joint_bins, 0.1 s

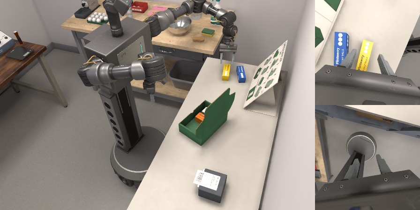R joints 106 -14 -104 138 -67 -2 22, 246 -8 142, 0 0 -100, 62 -79 0, 50. L joints 105 79 -120 89 -60 24 -142, 455 540 119, 18 -39 -90, -91 -41 0, 64. Torso joints 793. Base. Camera 1085 -848 1292, -48 50 -72, 79 61 -11

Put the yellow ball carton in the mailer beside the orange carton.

128 128 128 128 128 128 128 117 128 127 127 123 125 131 121 148 128 128 128 128
